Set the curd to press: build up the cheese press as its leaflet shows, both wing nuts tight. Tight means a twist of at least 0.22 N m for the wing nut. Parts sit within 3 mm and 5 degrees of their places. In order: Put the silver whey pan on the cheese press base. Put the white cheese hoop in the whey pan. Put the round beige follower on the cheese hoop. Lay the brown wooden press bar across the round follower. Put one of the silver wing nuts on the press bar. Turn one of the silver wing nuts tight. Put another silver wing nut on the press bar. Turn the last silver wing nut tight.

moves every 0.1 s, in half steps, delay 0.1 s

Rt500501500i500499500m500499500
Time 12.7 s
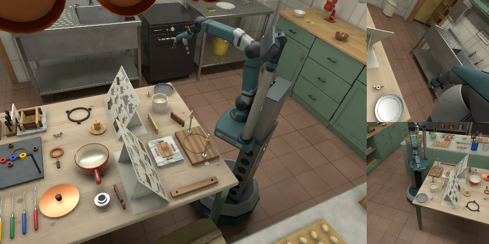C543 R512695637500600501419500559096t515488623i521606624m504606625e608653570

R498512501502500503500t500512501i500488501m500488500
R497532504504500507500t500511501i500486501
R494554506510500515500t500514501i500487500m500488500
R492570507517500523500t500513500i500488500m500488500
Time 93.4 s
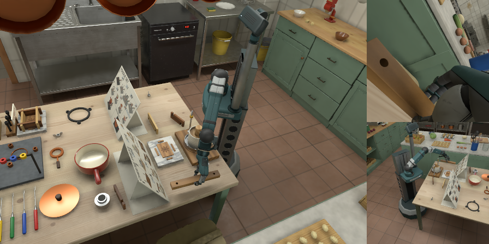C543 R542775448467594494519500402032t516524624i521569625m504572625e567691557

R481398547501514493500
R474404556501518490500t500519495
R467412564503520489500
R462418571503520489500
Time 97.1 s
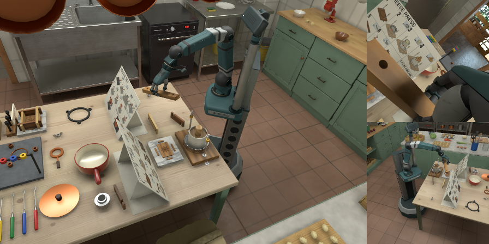C543 R486715547502600506422506437032t515524624i521569625m504572625e576654617

R501498502 B468502429
B466502425
B465503421
B463503416
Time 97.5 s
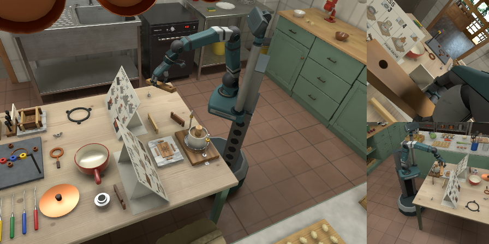C543 R485715568504600506412506454032t515524624i521569625m504572625e587654619

R501498502 B462503415
B462503416
B462503415
B463503417
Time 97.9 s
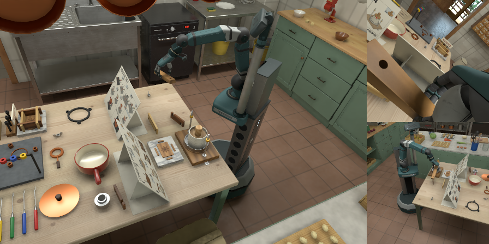C543 R490715593505600505403506476032t515524624i521569625m504572625e601654618

B464503420
Rt501519496m501491497 B466503425
B468502431
B471502437
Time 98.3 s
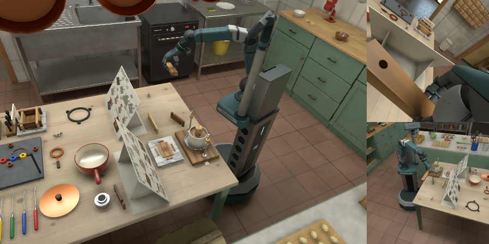C543 R500715616506600503400506499032t515524624i521569625m504572625e614654614

B475502444
B479502451
R500500500 B483501462
R499498498 B487501472
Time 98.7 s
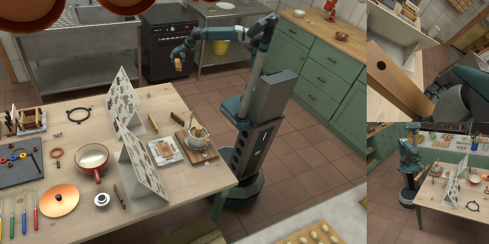C543 R510715630506600502401506516032t515523625i521569625m505572625e622654609

B491501481
B496501490
R500500500 B494501502
B485500518
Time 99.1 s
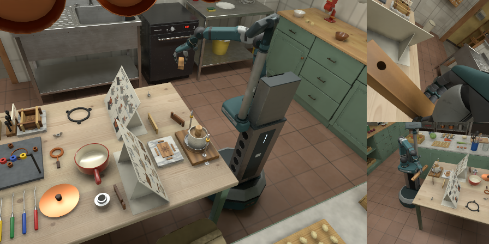C543 R514715634506600502403506522032t515523625i521569625m505572625e625654607

B471500535
R502496492 B458499553
B448497566
R501498497 B441496576
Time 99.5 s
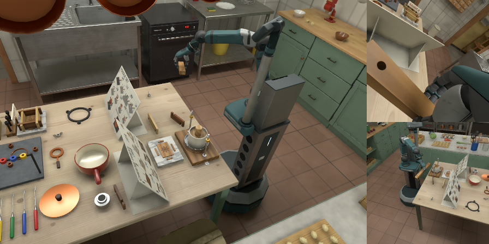C543 R515715614506600502401506514032t515523625i521569625m505572625e628654596

B437495579
Rt502520495 B436495579
R503498501 B439495576
B445496568
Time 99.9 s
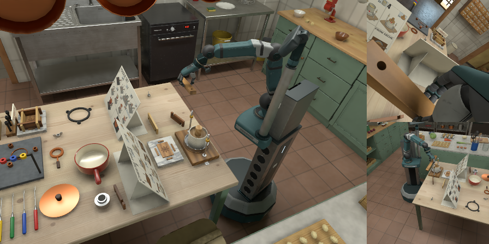C543 R526715563506600504400506493032t515523625i521569625m505572625e640654570

B453497557
B464498543
R499500503 B477499527
R497500504 B490499511
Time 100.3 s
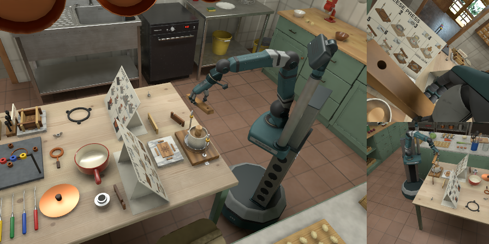C543 R542715526505600505403506476032t515523625i521569625m505572625e653654552

R497500506
hold
hold
hold
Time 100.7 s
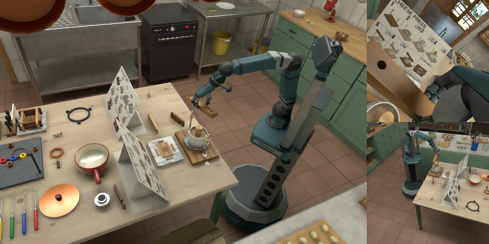C543 R544715522505600505404506474032t515523625i521569625m505572625e655654549

hold
R500502500
R501518502
R501536502501498502500
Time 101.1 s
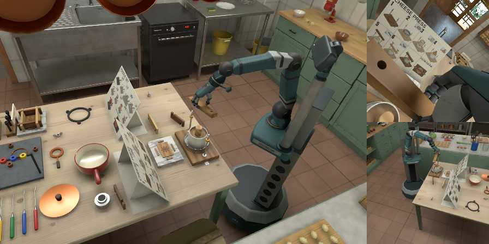C543 R544715522505600505403506475032t515523625i521569625m505572625e655654549

R502548503500498504500
R502550503501498506500
R502550503500498504500
R501548502502498503500
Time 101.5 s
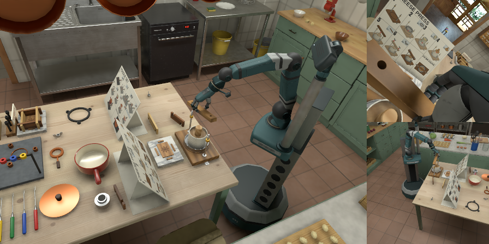C543 R544724523502600505404503473032t515523625i521569625m505572625e655654550

R501542502
R501534502
R500530500
R500530500
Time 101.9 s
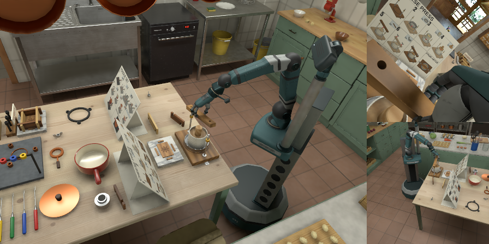C543 R544733523501600506404502472032t515523625i521569625m505572625e653655549

R500528500
R500526500t501515496i499491497m500494498
R502516499t500505499i500497499m500498499
R502506499t500501500i501500500m500500501
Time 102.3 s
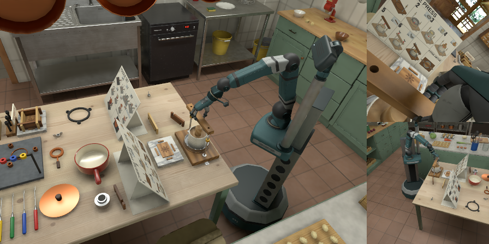C543 R544739523501600506404502472032t515523625i521569625m505571624e651655549

Rt500501500i501500500
Rt500505499i500499500m499500500
R500500500500500500500t501514497i499494499m499497499
Rt502521495i499489497m500494498
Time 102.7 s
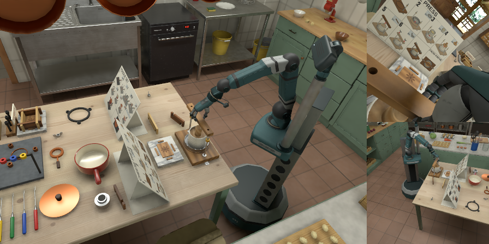C543 R544740523501600506404502472034t515522625i522570625m504573625e651655549

Rt502522494i499486497m500493498
R500498500i499486496
R503490496m500492497
R504484491500498500500
R507484484500496500500m500493498
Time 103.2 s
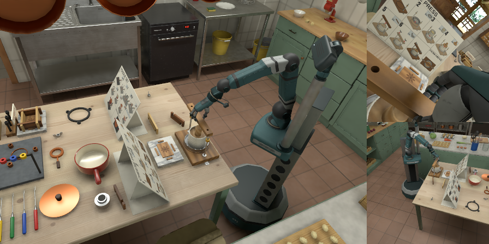C543 R544739523501600506404502472032t515525624i521569625m504572625e652655549

R509488483500496500500
R507494487
hold
hold
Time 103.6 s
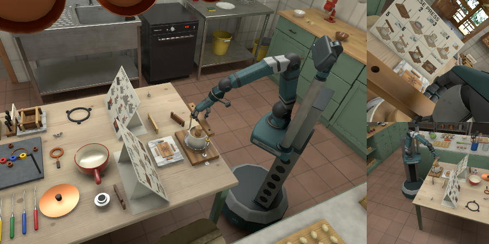C543 R545737520500600506405502470031t515524624i521569625m504572625e653655549

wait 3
R500502500
R502508499499500503500
R502512499
R502510499
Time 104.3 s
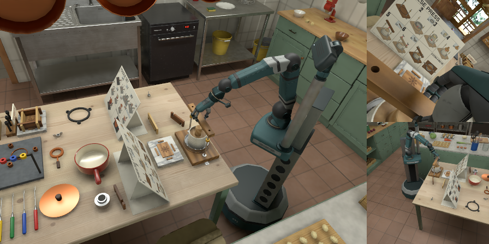C543 R545738520500600505405502470031t515524624i521569625m504572625e653655549

R502510499
R500512500
R500512500
R500510500
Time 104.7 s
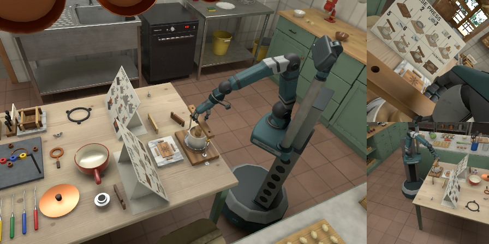C543 R546740520499600505405501470031t515524624i521569625m504572625e652655548

R500510500
R500510500
R500512500
R501512502
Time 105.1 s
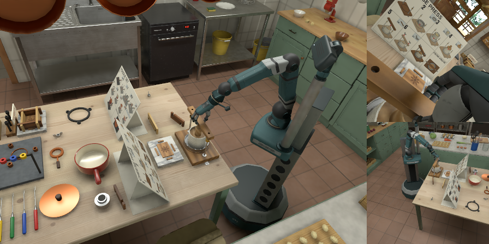C543 R545743520499600505405501470031t515524624i521569625m504572625e651655548

R501512502
R500510500
R500510500
R500510500
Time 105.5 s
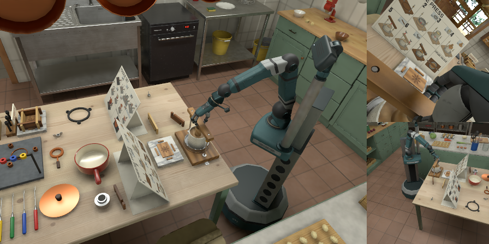C543 R545745520499600505405501470031t515524624i521569625m504572625e650655548

R501510502
R500510500
R500512500
R500510500t501520495m501492498
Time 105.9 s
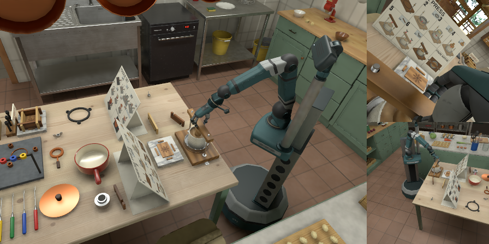C543 R545748520499600505405501470031t515524624i521569625m504572625e649656548

hold
hold
R502500499m500493498
Rt500510498i500494499m500497499
